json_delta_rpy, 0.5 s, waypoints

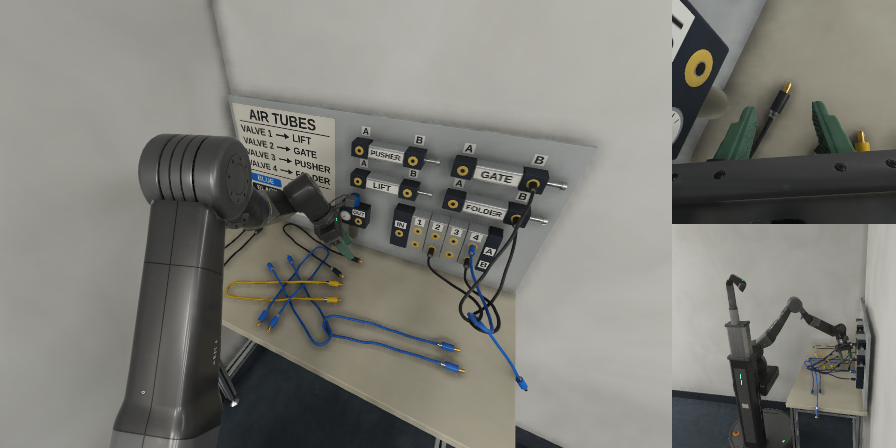R 119 -649 859, -44 -26 -86, -50 87 0, 53. Base. Head -63 37. Camera -130 -80 1417, 36 -71 -60, -89 -45 0

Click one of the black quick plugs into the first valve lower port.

{"arm": {"position": {"x": -17.4, "y": -0.3, "z": -37.7}, "rotation": {"roll": 1.4, "pitch": -2.4, "yaw": -2.8}, "grip": 0.56}, "base": {"forward": 0.0, "left": -0.1, "turn_left": 0.0}, "head": {"pan": 0.1, "tilt": 0.0}}
